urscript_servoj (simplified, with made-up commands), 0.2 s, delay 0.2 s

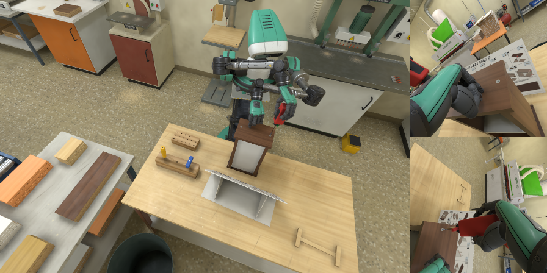R joints 128 10 -84 67 90 -78 4, 546 63 498, 31 -24 -92, 64 77 1, 32, tips 9 27 123, 28 77 125, 2 71 124, -12 63 120, -28 69 109. L joints 105 18 -81 107 -134 97 -95, 504 -49 350, 33 0 -94, -94 -5 -33, 0, tips 21 -44 80, 17 -51 125, 6 -43 74, -10 -40 66, -22 -39 60. Torso joints 267. Base. Camera 1261 -233 1209, -60 -5 -80, -12 99 3
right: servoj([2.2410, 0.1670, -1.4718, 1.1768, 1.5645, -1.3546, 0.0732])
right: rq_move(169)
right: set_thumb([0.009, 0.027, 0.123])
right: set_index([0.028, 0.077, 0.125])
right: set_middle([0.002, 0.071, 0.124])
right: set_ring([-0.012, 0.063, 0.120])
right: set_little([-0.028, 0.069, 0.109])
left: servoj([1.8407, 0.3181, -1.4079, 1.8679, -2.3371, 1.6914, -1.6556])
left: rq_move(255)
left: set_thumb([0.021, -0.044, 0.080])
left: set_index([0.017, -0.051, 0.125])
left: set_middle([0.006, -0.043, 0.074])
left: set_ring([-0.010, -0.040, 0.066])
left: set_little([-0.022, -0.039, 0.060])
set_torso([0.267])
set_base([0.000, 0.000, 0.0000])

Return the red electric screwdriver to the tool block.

right: servoj([2.2247, 0.1689, -1.4572, 1.1603, 1.5782, -1.3538, 0.0085])
right: rq_move(204)
right: set_thumb([0.030, 0.052, 0.114])
right: set_index([0.019, 0.051, 0.120])
right: set_middle([0.005, 0.063, 0.122])
right: set_ring([-0.012, 0.065, 0.121])
right: set_little([-0.027, 0.070, 0.109])
left: servoj([1.8212, 0.3136, -1.4290, 1.8473, -2.3350, 1.6749, -1.6639])
left: set_thumb([0.022, -0.045, 0.081])
left: set_index([0.016, -0.057, 0.126])
left: set_little([-0.023, -0.038, 0.060])
set_torso([0.266])
